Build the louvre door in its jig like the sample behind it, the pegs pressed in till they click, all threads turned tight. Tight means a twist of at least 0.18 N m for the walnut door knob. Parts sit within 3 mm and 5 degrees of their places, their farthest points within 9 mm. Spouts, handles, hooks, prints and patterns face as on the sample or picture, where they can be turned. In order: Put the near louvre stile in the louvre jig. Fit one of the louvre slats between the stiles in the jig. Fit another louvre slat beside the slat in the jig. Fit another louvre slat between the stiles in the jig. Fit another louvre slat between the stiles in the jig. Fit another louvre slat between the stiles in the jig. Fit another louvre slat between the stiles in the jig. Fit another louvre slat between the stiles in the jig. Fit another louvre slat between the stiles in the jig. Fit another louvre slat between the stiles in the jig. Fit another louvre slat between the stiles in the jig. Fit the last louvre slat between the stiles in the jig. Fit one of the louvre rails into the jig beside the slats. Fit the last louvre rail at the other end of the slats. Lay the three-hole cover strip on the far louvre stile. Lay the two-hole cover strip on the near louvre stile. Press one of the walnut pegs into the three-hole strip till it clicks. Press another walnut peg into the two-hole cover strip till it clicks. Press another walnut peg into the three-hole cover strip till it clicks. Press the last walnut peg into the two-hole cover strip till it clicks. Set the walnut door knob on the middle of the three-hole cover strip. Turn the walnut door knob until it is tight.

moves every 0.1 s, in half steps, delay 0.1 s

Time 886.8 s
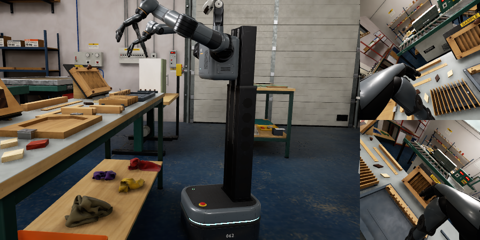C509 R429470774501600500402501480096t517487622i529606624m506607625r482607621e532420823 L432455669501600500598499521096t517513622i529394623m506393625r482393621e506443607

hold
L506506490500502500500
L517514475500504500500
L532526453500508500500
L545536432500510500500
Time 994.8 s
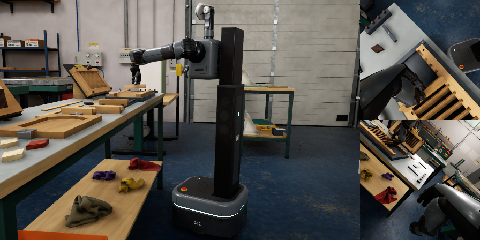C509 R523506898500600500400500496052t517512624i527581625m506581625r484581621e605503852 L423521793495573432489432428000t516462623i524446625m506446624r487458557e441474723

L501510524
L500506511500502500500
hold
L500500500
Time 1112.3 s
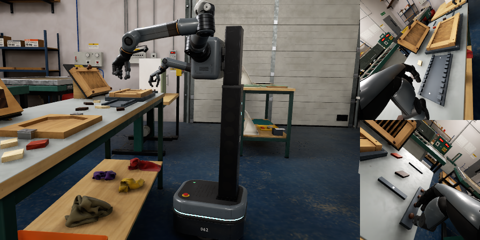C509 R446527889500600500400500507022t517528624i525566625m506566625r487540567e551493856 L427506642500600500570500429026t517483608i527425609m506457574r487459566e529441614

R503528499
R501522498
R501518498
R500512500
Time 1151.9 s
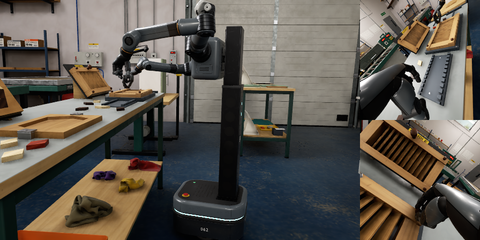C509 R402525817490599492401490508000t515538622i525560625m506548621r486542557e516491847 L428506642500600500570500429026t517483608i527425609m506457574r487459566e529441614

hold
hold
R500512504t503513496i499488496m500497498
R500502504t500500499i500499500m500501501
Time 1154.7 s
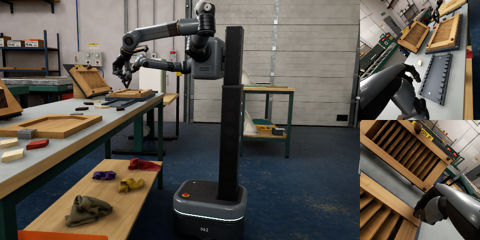C509 R402524817499600500400499509000t517542623i524553625m506549624r487540563e511488845 L428506642500600500570500429026t517483608i527425609m506457574r487459566e529441614

Rt501508498m500497499
hold
Rt501509497i499493498m500496499r500500498
R501530498t501509496m500496498
R501524498t501504498i500498499m500501499r500501500
R501512498t500493500i501506500m500510501r500499504
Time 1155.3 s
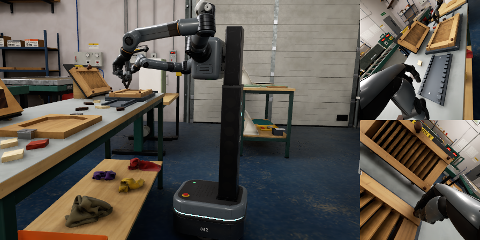C509 R402524817499600500400499509000t517543623i524553625m506549624r487541560e511488845 L428506642500600500570500429026t517483608i527425609m506457574r487459566e529441614

R501492498t500486501i501510499m500516501r500500506
R501472503t500484501i501513500m500516502r500499505e500482506
R505466524t500488501m500511501r500500503e507476514
R512474548t500495500i500505500m500504500
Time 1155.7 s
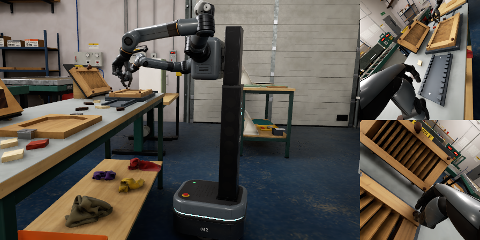C509 R402521817500600500400500509013t517532624i525561624m506563625r487541565e511487845 L427506642500600500570499429026t517483608i527425609m506457574r487459566e529441614

R516488576
R519496596m500499500
R523502607
R524502609 L499500502
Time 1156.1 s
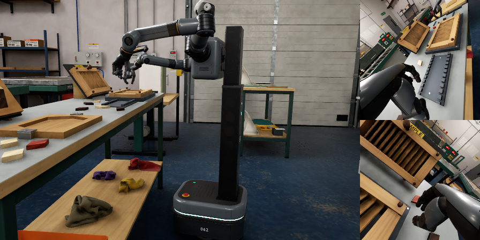C509 R405518832500600500400500509023t517527624i525566624m506567625r487541566e516483850 L428506642500600500570500429026t517483608i527425609m506457574r487459566e529441614

R521500606 L500500500
R520500603500498500500
R521502606
R523502607
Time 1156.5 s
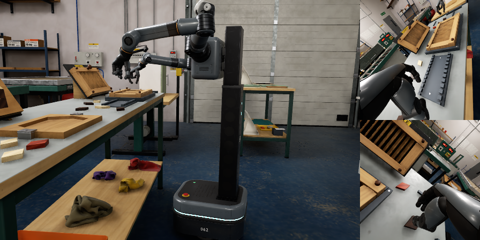C509 R410518855500600500400501508022t517527624i525566624m506566625r487541566e523481854 L427506642500600500570500429026t517483608i527425609m506457574r487459566e529441614

R523500607e510480508
R522502604
R520502593
R516508576
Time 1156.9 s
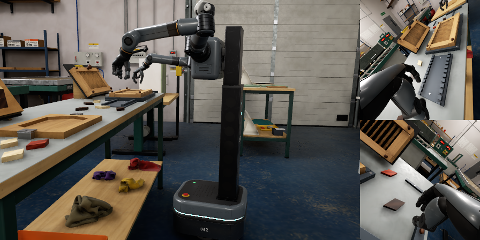C509 R414519879501600500400501508022t517527624i525566624m506566625r487541566e524477856 L427506642500600500570500429026t517483608i527425609m506457574r487459566e529441614

R510524554502500501500
R507542531
R504548512
R501544503
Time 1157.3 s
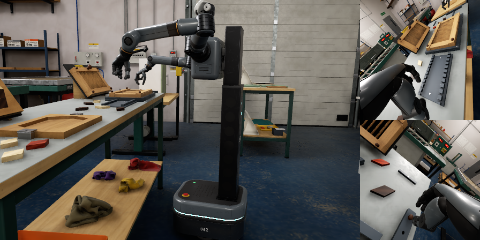C509 R417524891500600500400500507022t517527624i525566624m506566625r487541566e522478854 L427506642500600500570500429026t517483608i527425609m506457574r487459566e529441614

R500536500
R498526499
R500520500
R502518501
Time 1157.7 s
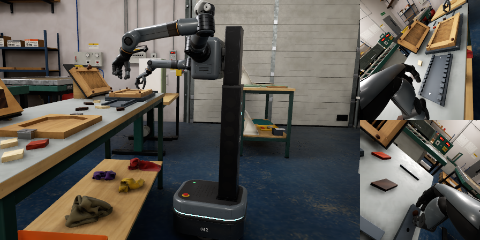C509 R417532892500600500400500507022t517527624i525566624m506566625r487541566e521481853 L427506642500600500570500429026t517483608i527425609m506457574r487459566e529441614

R500512500
hold
L500500500
hold
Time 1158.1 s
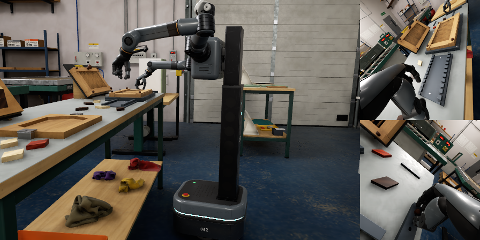C509 R417534892500600500400500508023t517527624i525566624m506566625r487541566e521482853 L427506642500600500570500429026t517483608i527425609m506457574r487459566e529441614

Rt500503500i500498500m500497500
R498502499t500505500i500496500m500494500
hold
R496502498t500505500i500496500m500494500
Rt500505500i500496500m500494500
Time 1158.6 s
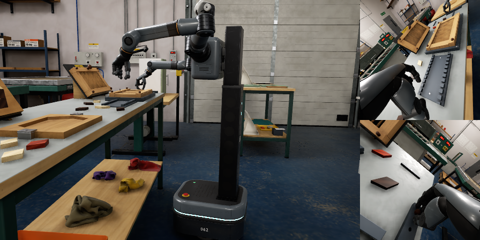C509 R417534892500600500400500508015t516530624i525563624m506561625r487541566e521482853 L427506642500600500570500429026t517483608i527425609m506457574r487459566e529441614

Rt500505500i500496500m500494500
Rt501506500i500496500m500494500
Rt501502499i500495500m500495499
Rt501505498i500499499m500498498
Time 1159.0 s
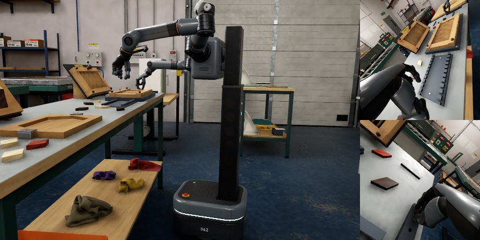C509 R417534891500600500400500508008t516533625i525559625m506555625r487541566e521482853 L427506642500600500570500429026t517483608i527425609m506457574r487459566e529441614

Rt501509497i500498499m500498498r500500498
R500500500t501514496i500497498m500497498r500500497
R500490500i500495498
R499478502t501510497m500496498r500500497
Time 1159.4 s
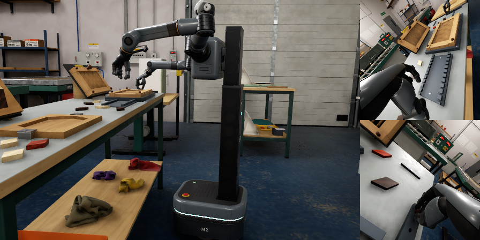C509 R417534891501600500400501508005t516535623i525560625m506554624r487541564e521482853 L427506642500600500570500429026t517483608i527425609m506457574r487459566e529441614

R500468500i499493498r500500497
R500466500
R500456500r500500497
R501446498
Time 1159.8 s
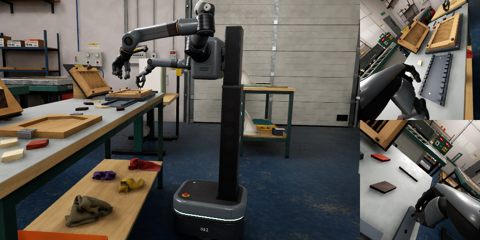C509 R417527892500600500400500508004t517536623i525561625m506553624r487541561e521480854 L427506642500600500570500429026t517483608i527425609m506457574r487459566e529441614

R503440493
R508440482m500498499r500501497
R516452455e542480519
R527474429
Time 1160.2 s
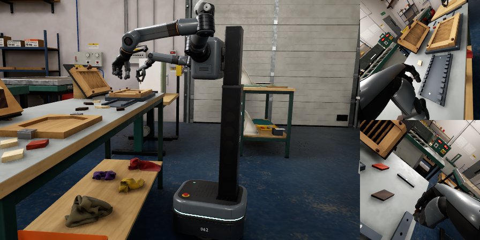C509 R417514888500600500400500508004t517536623i525561625m506553624r487541558e523476855 L427506642500600500570500429026t517483608i527425609m506457574r487459566e529441614

R535492411
R538498403i499492497r500501499
R538500399
R537502400
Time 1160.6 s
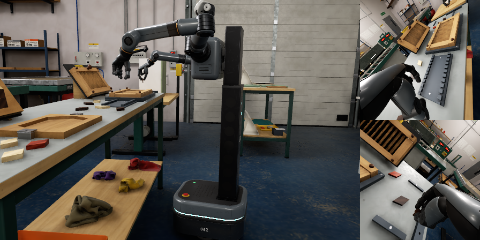C509 R425512869500600501400500508004t516536623i525560625m506553624r487542556e537474860 L427506642500600500570500429026t517483608i527425609m506457574r487459566e529441614

R537502400
R537502400
R537500400
R537500400
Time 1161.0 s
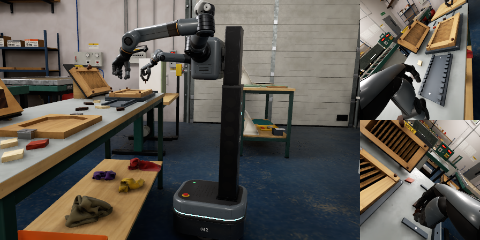C509 R433512847500600501400500508004t516536623i525560624m506553624r486543556e546472861 L427506642500600500570500429026t517483608i527425609m506457574r487459566e529441614

R537500400
R536502402
R534502412
R529502423
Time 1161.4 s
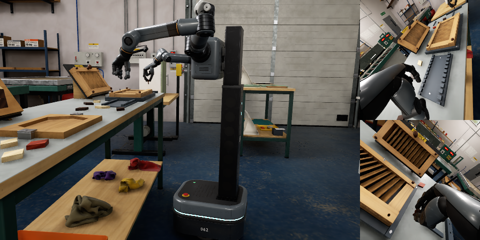C509 R441512826500600500400500508004t516536623i525560624m506553624r486543556e549472861 L427506642500600500570500429026t517483608i527425609m506457574r487459566e529441614

R523510440
R515518459
R507522479e496508498
R502524494
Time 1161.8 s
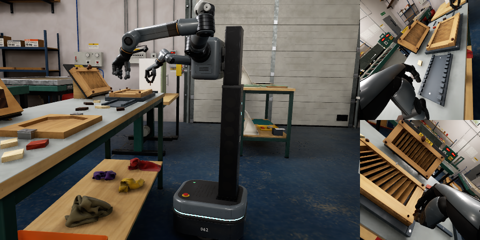C509 R446515814500600500400500508004t516536623i525560624m506553624r486543556e548475861 L427506642500600500570500429026t517483608i527425609m506457574r487459566e529441614

R499514502
hold
R500500500
hold
Rt500509498m500499500
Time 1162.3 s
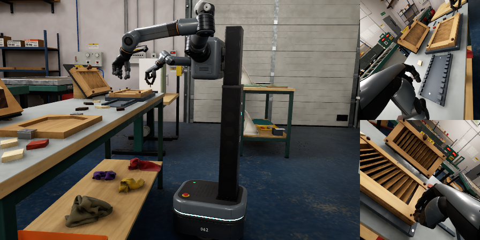C509 R446517814500600500400500508004t516536623i525560624m506553624r486543556e547476861 L427506642500600500570500429026t517483608i527425609m506457574r487459566e529441614

R500504500498500504500
R499508502497500507500
R501512503497500507500
R502512501497500507500
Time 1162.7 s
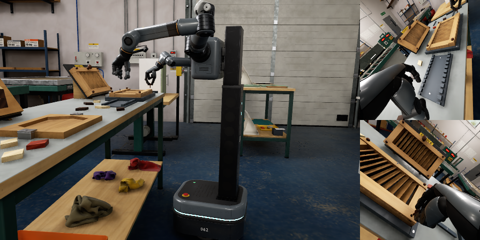C509 R446519814497600499400497508005t515536624i525560624m506554624r486543556e549476861 L427506642500600500570500429026t517483608i527425609m506457574r487459566e529441614

R500512500498500506500
R500514500498500504500
R500514500
R500512500
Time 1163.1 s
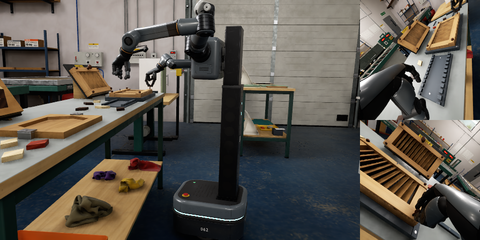C509 R446521814493600497401493508005t515536624i525560624m506554624r486543556e551478860 L427506642500600500570500429026t517483608i527425609m506457574r487459566e529441614

hold
hold
hold
R502502501t502509497
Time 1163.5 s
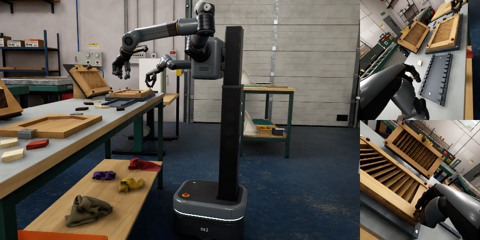C509 R446522814493600497401493508005t515536624i525560624m506554624r486543556e552478860 L427506642500600500570500429026t517483608i527425609m506457574r487459566e529441614

hold
R502504501
R500508500
R500512500
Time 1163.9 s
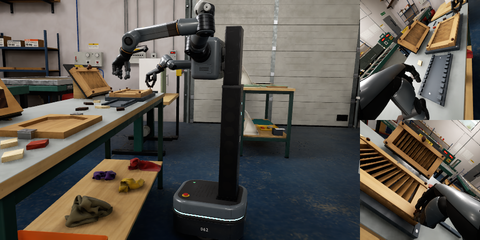C509 R446523814493600497401493508005t516536623i525560624m506553624r486543556e552478860 L427506642500600500570500429026t517483608i527425609m506457574r487459566e529441614

R500516500
R499512502t503508498m500497498
hold
hold
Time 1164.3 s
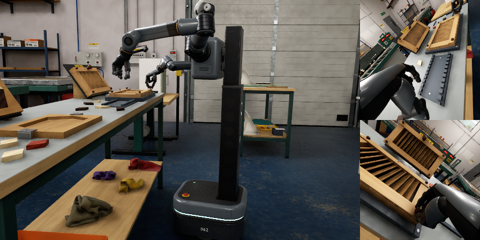C509 R446524814493600497401493508003t515536623i525560624m506551623r486543556e552479860 L427506642500600500570500429026t517483608i527425609m506457574r487459566e529441614

hold
R500506500t504516494i499488496m500496498r500500501
R500510500t505526489i499484493m500492495
R500514500t505528488i499482493m500491495
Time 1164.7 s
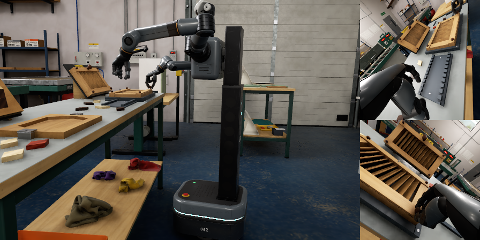C509 R446525814493600497401493508001t516537623i525560624m506549621r486543556e552479860 L427506642500600500570500429026t517483608i527425609m506457574r487459566e529441614

R497514501t503523489i499490496
R500514500
R500518500t500496503i500502503m500503504r500498510
R499518502t500496503i500501502
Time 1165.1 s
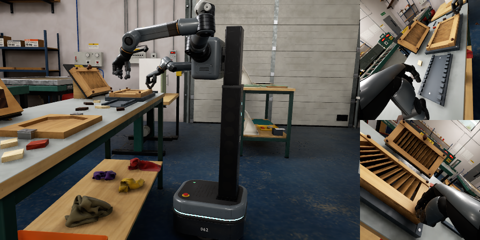C509 R446526814492600497401493508000t517545620i524554623m506548621r486543557e552480860 L428506642500600500570500429026t517483608i527425609m506457574r487459566e529441614

Rt500497503i500500502
Rt500497501i500498500m500501501
Rt501509496i499492497m500495497r500500499
Rt503520490i499486494m500490494r500500497
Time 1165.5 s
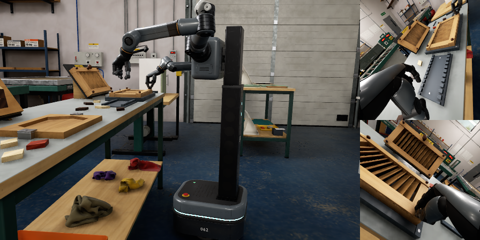C509 R446525814492600497401492508000t517544622i524555625m506550624r487541567e552481860 L428506642500600500570500429026t517483608i527425609m506457574r487459566e529441614

Rt504526487i499484493m500487493
Rr500500497
Rm500490494r500500497
R502514501t503520490i499488494m500493495r500500498
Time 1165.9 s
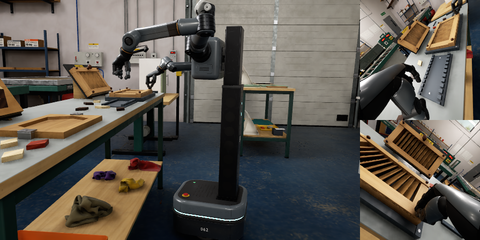C509 R446526814492600497401492508000t517546621i524554624m506546622r487541563e552481860 L428506642500600500570500429026t517483608i527425609m506457574r487459566e529441614

R502504501t501505497i500497498m500503499r500500501
R502498501t500490501i501506500m500513502r500500504
R502496501t499485502i501508500m500515502r500500505
R500490500501500498500i501507501
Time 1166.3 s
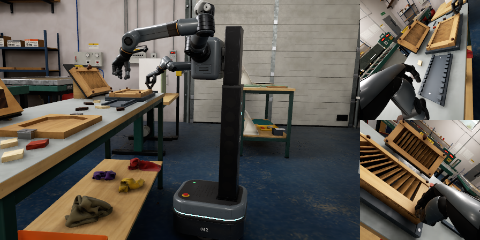C509 R446526814493600497401494508000t518543621i524557624m506553623r487540564e552480860 L427506642500600500570499429026t517483608i527425609m506457574r487459566e529441614

R497484497502500494500m500506501
R496482494504500491500
R498482495504500491500
R499486497503500493500
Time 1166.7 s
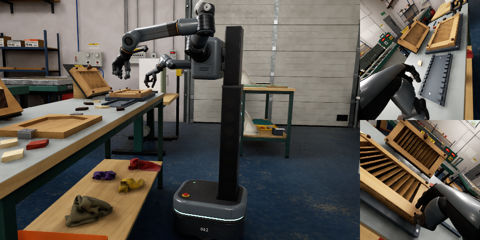C509 R446522813498600499400498508014t516531623i525563625m506562624r487541567e549479860 L427506642500600500570500429026t517483608i527425609m506457574r487459566e529441614

hold
hold
hold
hold
Rt501500500i500498499
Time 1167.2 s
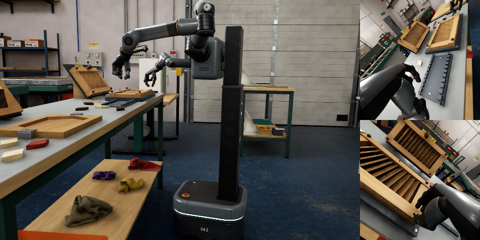C509 R446521813500600500400500508015t516531623i525563625m506562624r487541567e547479860 L427506642500600500570500429026t517483608i527425609m506457574r487459566e529441614

Rt501505500i499494499m500496500
R500498500i499495500
Rt500504500m500495500
R500502500t500504500i500496500m500495500
R500504500t500504500i499495500m500495500
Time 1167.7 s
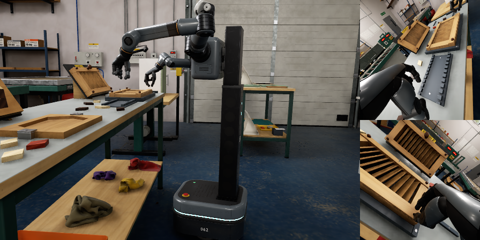C509 R446521813500600500400500508006t517536623i524558625m506558624r487541567e547479860 L427506642500600500570500429026t517483608i527425609m506457574r487459566e529441614

R500506500i499495500m500495500
R500510500t500504500i500496500m500496500
R500516500i500499500m500499500
R500518500t500504499i500497499m500498499r500500499
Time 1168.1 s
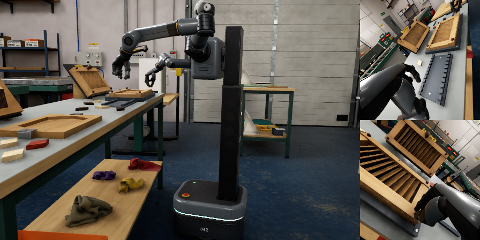C509 R446522813500600500400500508000t517539623i524553625m506553625r487541567e547479860 L427506642500600500570500429026t517483608i527425609m506457574r487459566e529441614

R500520500t501510497i499493498m500495498r500500497
R501518498t502515494i499491496m500493496
R503514499t501507498i500495498m500497499r500500497
R502516501t501505499i500496499m500499500r500500497
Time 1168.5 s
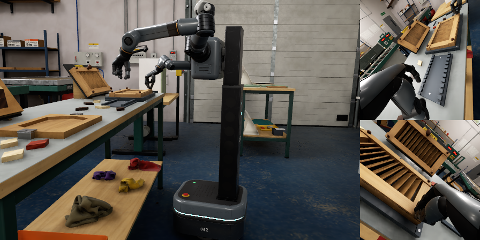C509 R445525813500600500400500508000t517541623i524551625m506550623r487541565e547481860 L427506642500600500570500429026t517483608i527425609m506457574r487459566e529441614

R502516501t501505498r500500497
hold
hold
R502520501t501508497i500497498m500498499
